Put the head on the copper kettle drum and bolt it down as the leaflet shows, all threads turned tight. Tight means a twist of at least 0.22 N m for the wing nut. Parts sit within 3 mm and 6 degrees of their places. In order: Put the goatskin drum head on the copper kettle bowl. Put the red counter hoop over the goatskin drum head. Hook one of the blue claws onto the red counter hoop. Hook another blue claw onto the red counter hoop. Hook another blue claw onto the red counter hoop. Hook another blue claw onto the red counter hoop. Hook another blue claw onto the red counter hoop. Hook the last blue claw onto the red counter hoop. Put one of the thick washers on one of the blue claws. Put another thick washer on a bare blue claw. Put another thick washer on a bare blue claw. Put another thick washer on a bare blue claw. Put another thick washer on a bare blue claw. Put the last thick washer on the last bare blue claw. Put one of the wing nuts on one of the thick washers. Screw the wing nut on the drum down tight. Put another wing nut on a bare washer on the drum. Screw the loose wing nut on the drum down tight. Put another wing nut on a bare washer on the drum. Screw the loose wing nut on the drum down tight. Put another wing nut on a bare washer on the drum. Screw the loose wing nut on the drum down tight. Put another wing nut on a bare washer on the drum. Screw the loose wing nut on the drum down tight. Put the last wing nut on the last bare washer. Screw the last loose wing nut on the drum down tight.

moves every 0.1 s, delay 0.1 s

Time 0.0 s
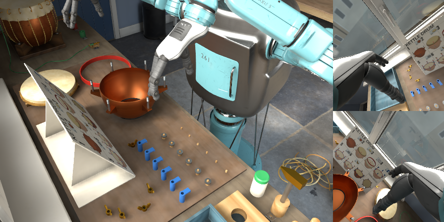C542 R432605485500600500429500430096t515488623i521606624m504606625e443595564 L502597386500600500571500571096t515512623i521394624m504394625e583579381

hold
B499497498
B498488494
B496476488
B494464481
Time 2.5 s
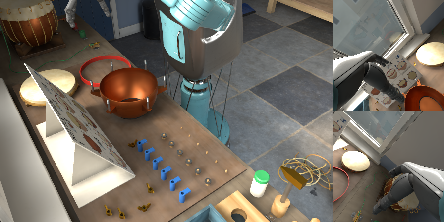C542 R396605584500600500413500450096t515488623i521606624m504606625e427595657 L439597470500600500586500550096t515512623i521394624m504394625e516579445

R483522478t500511501i500488501m500488500 L480525505500498500500t500489501i500512501m500512500
R479528473500498500500t500515501i500486501m500488500 L475530506500496500500t500485501i500514501m500512500
R475533468t500513500i500488500m500488500 L470537508500495500500t500487500i500512500m500512500
R471537464500497500500t500508500i500495500m500493500 L466541509500495500500t500495500i500501500m500502500
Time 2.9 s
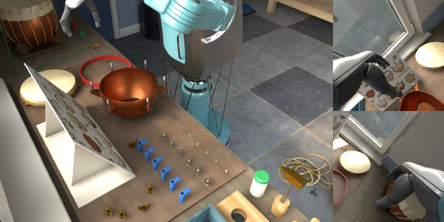C542 R389615574500600500414501448076t515501624i521592626m504594625e423597652 L430608473500600500584500554077t515499624i521408626m504406625e510583447

R470539462499496500500t500508500i500496500 L464544509500494500500t500492500i500505500m500504500e471514514
R470540461499496501500t500504500i500499500m500498500e486508472 L463544509500493501500t500496500i500502500
R470540462499497501500t500503500m500499500 L463544510500493501500i500504500m500505500
R470539462500496501500t500511500i500493500m500495500 L464544510500493501500i500503500m500505500
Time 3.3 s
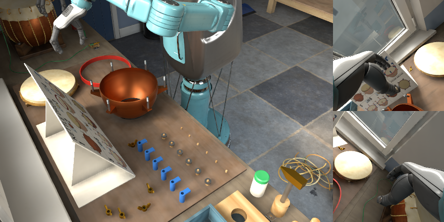C542 R375631558501600500417501444063t515510624i521587626m504588625e416601642 L415626477500600500579500561064t515491624i521413626m504411625e498589452

R470540462500496501500t500499500i500499500m500498500 L464546510500493501500t500492500i500505500m500502500
R470540462499496501500t500502500i500498500m500498500 L465546510500493501500t499500500i500501500m500502500
R471541463499497501500t500495500i500501500m500499500 L469547508500493500500t500501500
R472542464499497501500t500497500 L475549507499493500500i500499500
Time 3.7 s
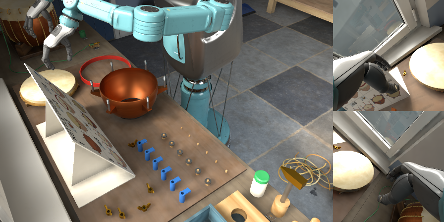C542 R363648543501600500420501439057t515512624i521584626m504585625e411607626 L400645481500600500572499569058t515488624i521416626m504415625e485599463

R475542468500497501500 L483549504499494501500t500502500e484524520
R478540473500497501500 L490546502500495501500e491522513
R484536479499498501500 L495539501500497501500e495520508
R489532485 L498534501500498501500
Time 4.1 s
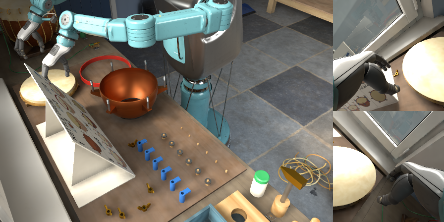C542 R352665530500600501423501436059t515510624i521584626m504585625e410615609 L394665483500600500566500575060t515490624i521416626m504415625e478609472

R493526492 L499527501500498500500
R496520496500499500500 L500520501
R498511498 L500511500
hold
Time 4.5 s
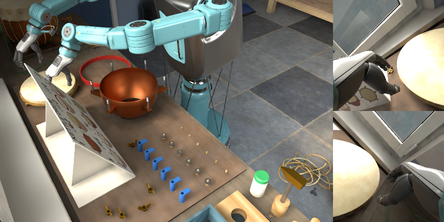C542 R350676527501600500424501435059t515510624i521584626m504585625e411621602 L394676484500600500565500576060t515491624i521416626m504415625e477616475

hold
hold
hold
R500509500 L500508499
R500517500e502505499 L499516499
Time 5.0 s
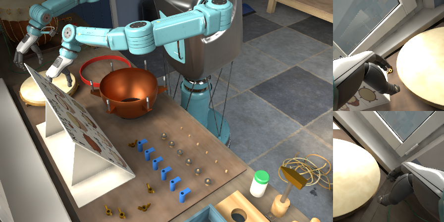C542 R350676527500600500424500435059t515510624i521584626m504585625e411622601 L394676483500600500565500576060t515491624i521416626m504415625e477616475

R500521500e502506498 L499520499
R500518500 L500518500
R500514500 L500514501
R501508499 L499509501
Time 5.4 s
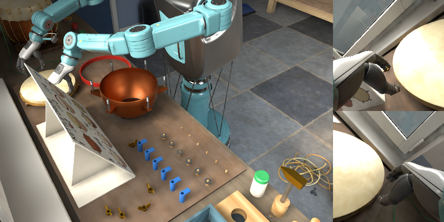C542 R350684527500600500424500435059t515510624i521584626m504585625e411624600 L393684483500600500565500576060t515491624i521416626m504415625e477620476

R503504497 L496505503
R506503495 L494502505
R506501495 L494500506
R506498495 L495498505e498505507
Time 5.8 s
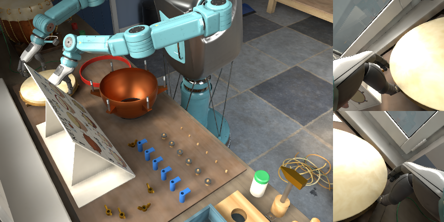C542 R351686526500600500424500435059t515510624i521584626m504585625e412626599 L392686484500600500565500576060t514491624i521416626m504415625e476622479

R506489496500501500500 L497489504e500503501
R506477498t502499500 L499477504500502501500t503500500e502496494
R509463500499502500500i502500500 L500463503500504501500t505500500i502500500
R514456501499504500500t503499500 L502456502500505501500
